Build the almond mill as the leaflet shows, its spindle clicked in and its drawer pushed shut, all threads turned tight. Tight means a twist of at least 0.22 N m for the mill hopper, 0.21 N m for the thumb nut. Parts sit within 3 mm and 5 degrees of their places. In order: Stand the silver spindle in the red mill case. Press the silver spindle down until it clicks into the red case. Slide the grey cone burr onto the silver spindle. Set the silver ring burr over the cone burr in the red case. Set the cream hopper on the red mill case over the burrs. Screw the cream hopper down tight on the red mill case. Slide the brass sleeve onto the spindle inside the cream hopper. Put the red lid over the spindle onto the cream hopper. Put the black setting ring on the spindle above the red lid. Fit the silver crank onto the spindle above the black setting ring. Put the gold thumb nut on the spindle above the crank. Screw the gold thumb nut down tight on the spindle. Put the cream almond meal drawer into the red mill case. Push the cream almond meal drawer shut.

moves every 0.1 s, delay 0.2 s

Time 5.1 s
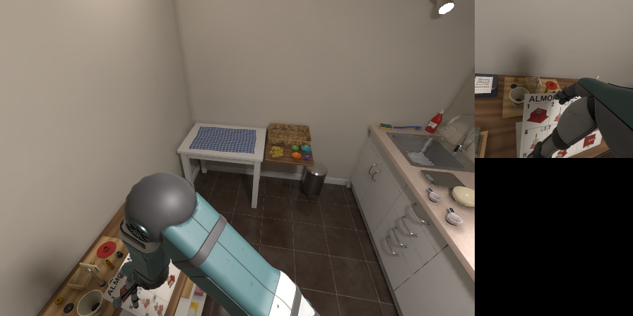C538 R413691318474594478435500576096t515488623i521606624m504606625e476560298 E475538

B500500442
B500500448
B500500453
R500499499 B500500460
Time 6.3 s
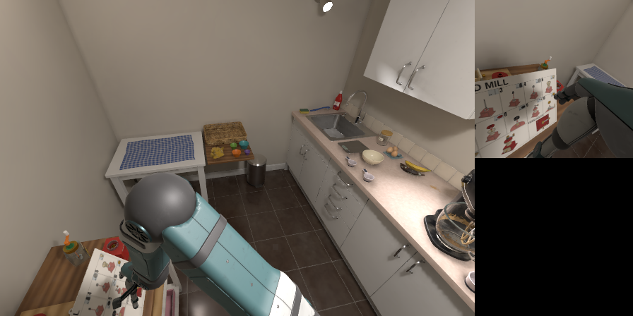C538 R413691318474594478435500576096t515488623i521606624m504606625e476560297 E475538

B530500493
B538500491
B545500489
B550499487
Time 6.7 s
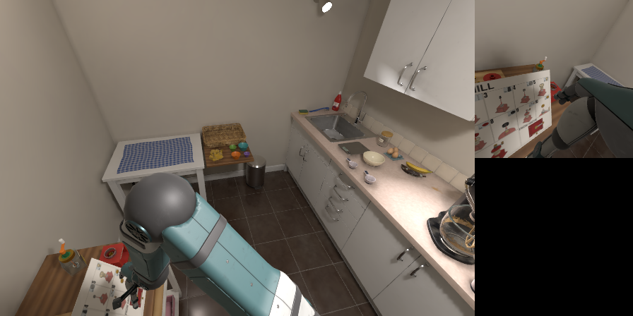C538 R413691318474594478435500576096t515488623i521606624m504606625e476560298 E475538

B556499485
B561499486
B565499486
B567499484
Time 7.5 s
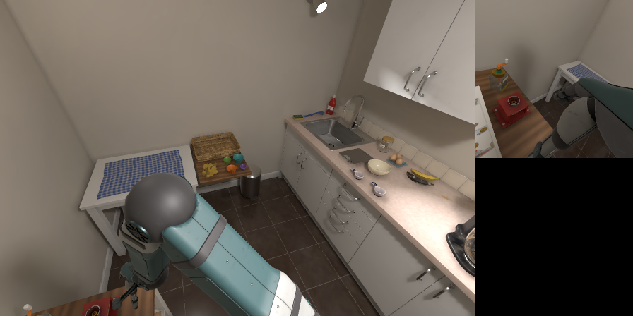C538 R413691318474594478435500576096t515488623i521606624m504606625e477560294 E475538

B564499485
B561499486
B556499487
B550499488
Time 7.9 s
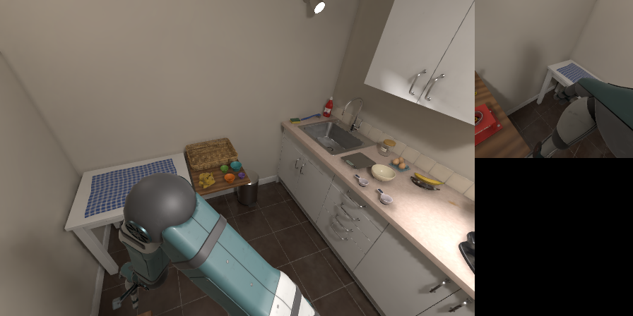C538 R413691318474594477435500576096t515488623i521606624m504606625e476560297 E475538

B544499490
B537499492
B530500494
B521500496
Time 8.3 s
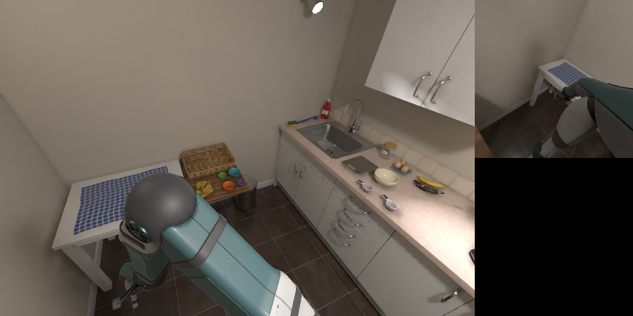C538 R413691317474594477435500576096t515488623i521606624m504606625e476560297 E475538

B513500497
hold
B501500503
B501500511
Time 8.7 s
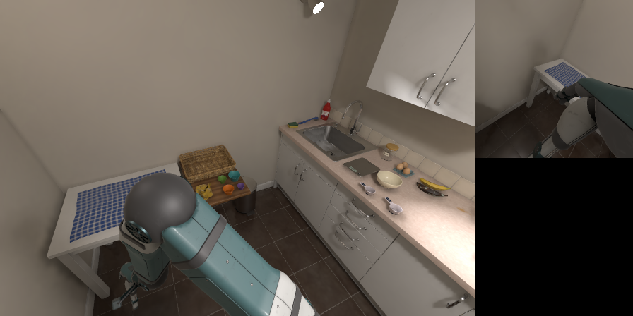C538 R413691318474594477435500576096t515488623i521606624m504606625e476560297 E475538

B504500520
B506500528
B507500535
R500500499 B508500542
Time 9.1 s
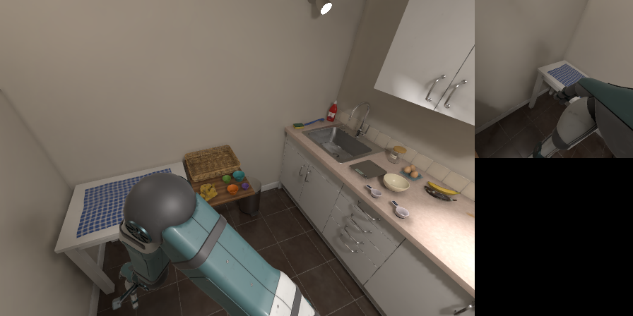C538 R413691318474594478435500576096t515488623i521606624m504606625e476560297 E475538

B510500549
B511500555
B512500561
R499500500 B513501566
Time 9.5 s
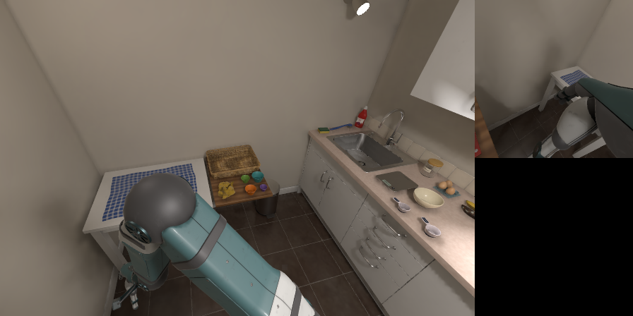C538 R413691318474594477435500576096t515488623i521606624m504606625e476560297 E475538

B514501571
B514501574
B515501577
B516501580
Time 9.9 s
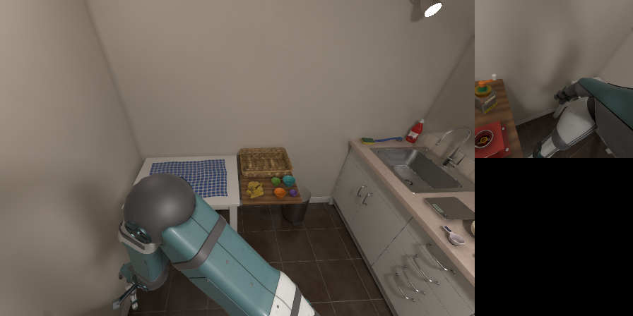C538 R413691317474594477435500576096t515488623i521606624m504606625e477560298 E475538

B516501582
B516501583
R500500499 B517501584
B517501584
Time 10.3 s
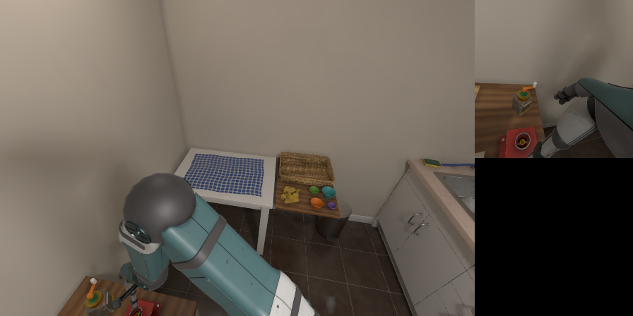C538 R413691317474594477435500576096t515488623i521606624m504606625e477560298 E475538

B516501582
B515501580
B515501577
B515501574
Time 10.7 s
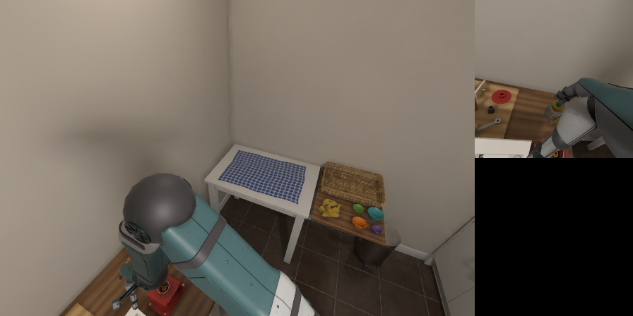C538 R413691317474594477435500576096t515488623i521606624m504606625e477560298 E475538

B514501569
B512501565
B511501559
R501499499 B511501552
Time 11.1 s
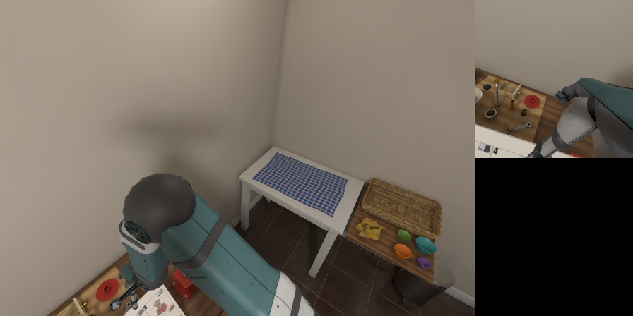C538 R413691317474594477435500576096t515488623i521606624m504606625e476560297 E475538

B510501546
B508501539
R500500501 B506501532
B505501524
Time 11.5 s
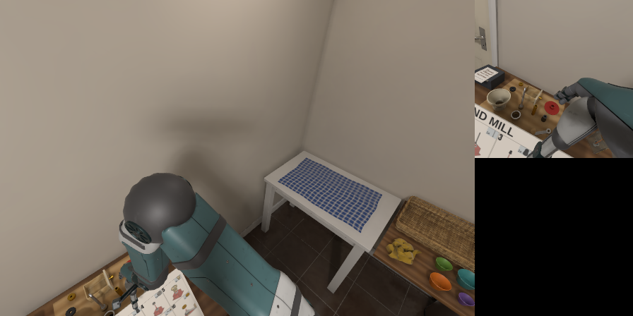C538 R413691317474594477435500576096t515488623i521606624m504606625e476560297 E475538

B503500517
R501500501 B502500509
hold
hold
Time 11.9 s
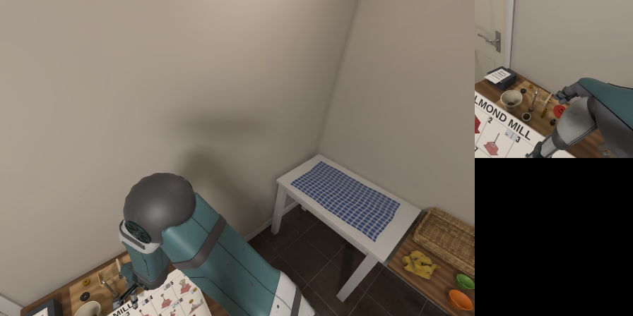C538 R413691318474594478435500576096t515488623i521606624m504606625e476560297 E475538

hold
E501501
E516509
E543525
E578545
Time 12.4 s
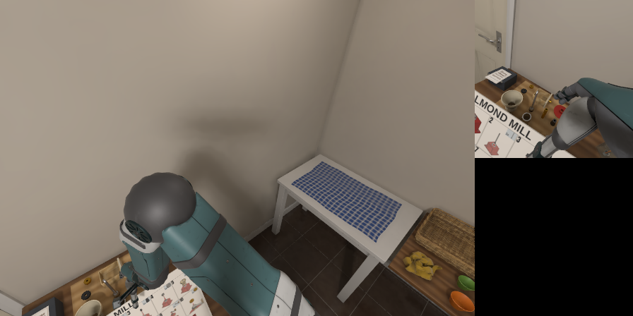C538 R415691319474594478436500577096t515488623i521606624m504606625e477560298 E476538

E608563
E625573
E627574
E612565
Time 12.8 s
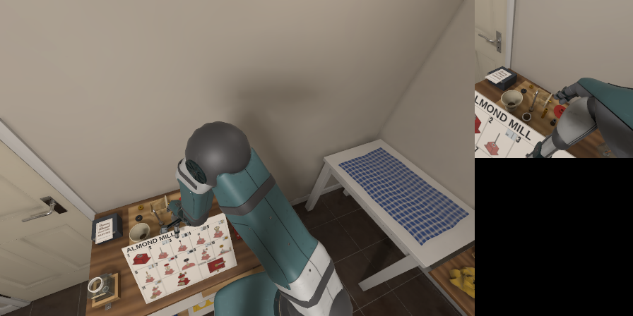C549 R449687345468594488464500593096t515488623i521606624m504606625e501556304 E495549

E582548
hold
hold
hold
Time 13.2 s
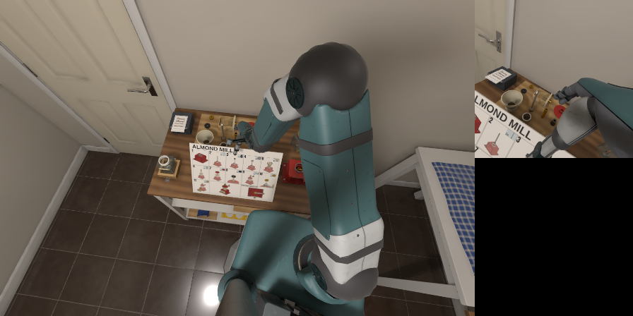C565 R508682361466594504511500599096t515488623i521606624m504606625e536551301 E522565

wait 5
Ri501500500
Rm501500500
Ri502500500m502500500
hold
hold
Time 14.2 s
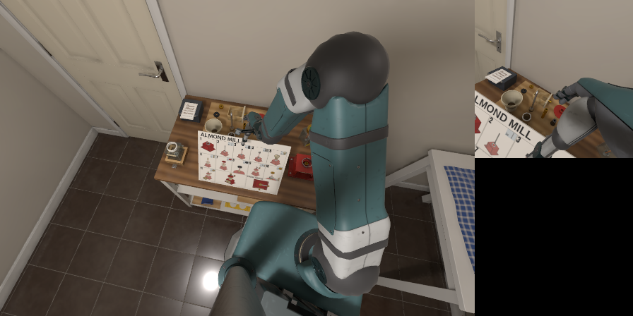C566 R511681361466594504513500599096t515488623i523605624m506606625e537550300 E524566

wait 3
R498500507500499499500t500509501i501488501m500491500
R496500514t500511501i501485501m500488500
R495500518500498498500t500513501i500486501m500488500
R494500520500497497500t500512500i500489500m500488500
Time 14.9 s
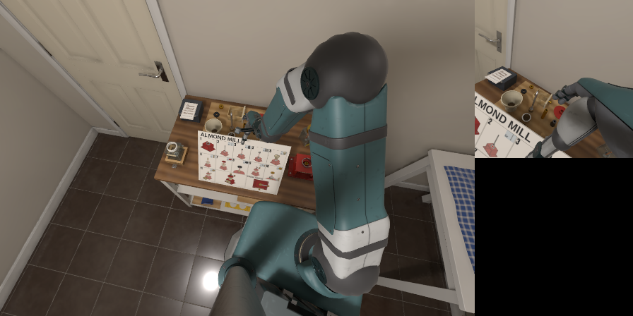C566 R510681364467594504512500599087t515495624i524595626m506599625e537551301 E524566

R493500523501496497500t500512500i500489500m500488500
R492500526501496497500t500512500i500490500m500488500
R491503529501495496500t500512500i500489500m501488500
R491506530501494495500t500511500i500488500m501488500
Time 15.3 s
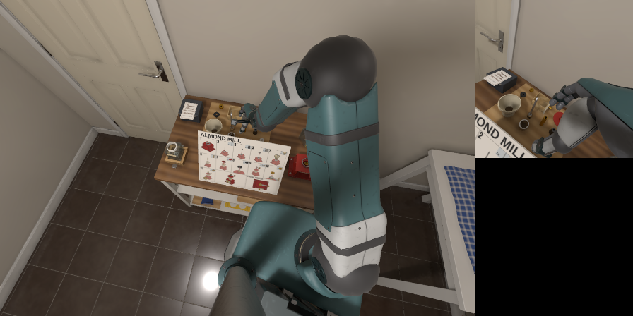C566 R507682374471596503507499600059t515509624i524582626m506585625e536555304 E524566

R491509529501494495500t500510500i500488500m500488500
R491511528501493495500t500509500i500494500m500493500
R492514526501493494500t500508500i500496500m500495500
R493518525501493494500t500503500m500496500
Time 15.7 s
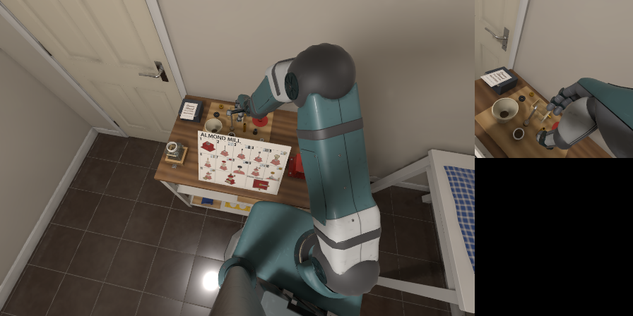C566 R503686386479598501497498600034t515521625i524569626m506571625e534562310 E524566

R493521523501493495500t500499500m500499500
R493522521501493495500t500505499i500496499m500496499
R494523520501493495500t500502500i500500499m500499500
R494523519501493495500i500501500
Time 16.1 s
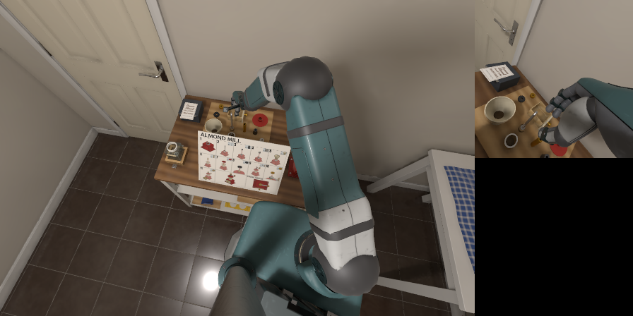C566 R501693396486599500487499599029t515524625i524567626m507568625e532571315 E524566

R494523517501494495500
R495522516501495496500
R496521516501495497500
R496519515501496497500
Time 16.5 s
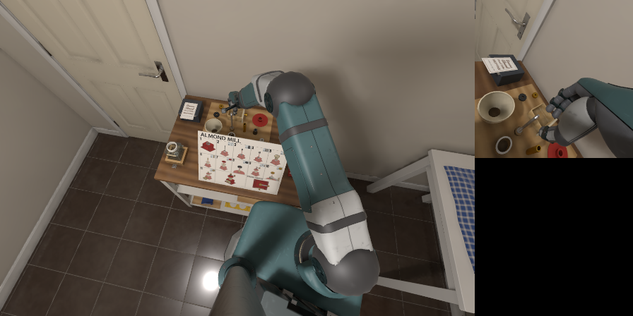C566 R498705405495600499476499597026t515527624i524568626m507567625e530587321 E524566

R496517513501496497500
R496516512501497498500
R497515511500498499500
R497512509500499499500
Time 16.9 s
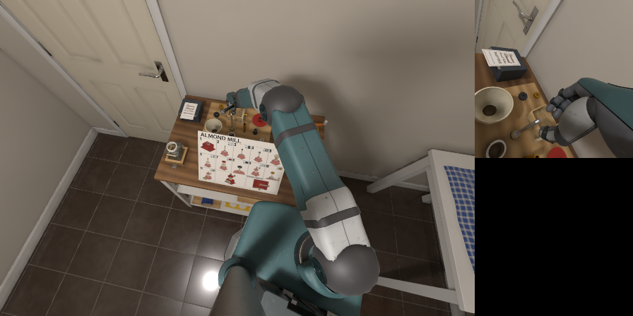C566 R496713411499600500471500596026t515527624i524568626m507567625e529599324 E524566

R499507505
hold
R500499500
R500499500
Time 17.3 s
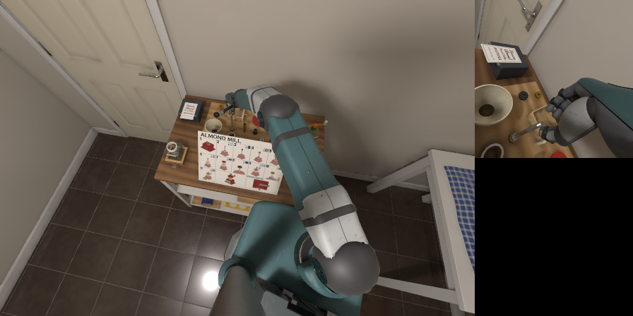C566 R496716413500600499470501595026t515527624i524568626m507567625e528605324 E524566

R500501500
R500509500
R500516500
R500520500
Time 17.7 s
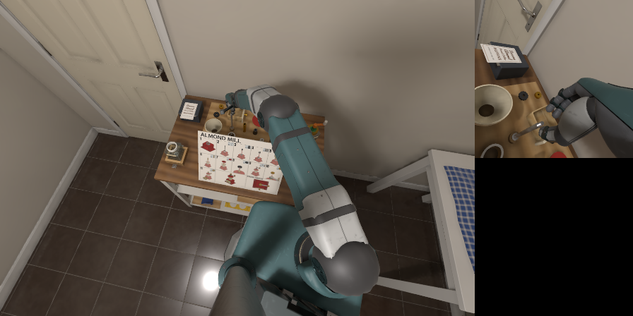C566 R495717413500600500470500595026t515527624i524568626m507567625e528605325 E524566

R500519500
R500516500
R500512500
R501507500
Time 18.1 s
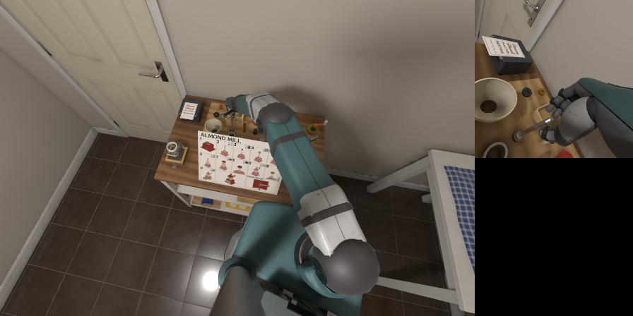C566 R495725413500600499470501595026t515527624i524568626m507567625e528613325 E524566

hold
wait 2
Rt500505500i500494500m500495500
hold
Rt500505500i500494500m500495500
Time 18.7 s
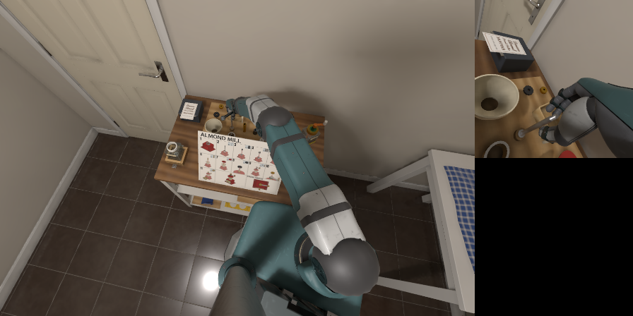C566 R496728414500600500470500595026t515527624i524568626m507567625e528616325 E524566

Rt500505500i500494500m500495500
Rt500505500i500494500m500495500
Rt500505500i500494500m500495500
Rt500505500i500493500m500494500
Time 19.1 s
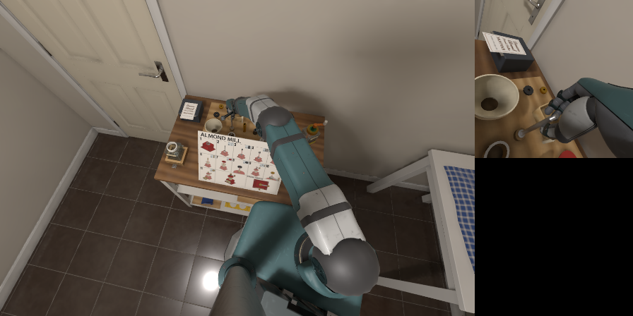C566 R496728414500600500470500595014t515532625i524561626m507561626e528616325 E524566

Rt500505500i500494500m500494500
Rt500503500m500494500
Rt500504499i499497499m500499499
Rt500508497i498496498m499498498
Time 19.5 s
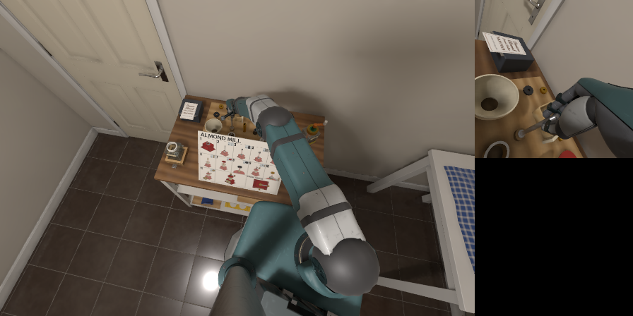C566 R496728414500600500470500595003t515537625i525554626m507555626e528616325 E524566

Rt501511496i498496498m499497497
Ri499495498
Rt501510497i499494498m500494498
R500494500
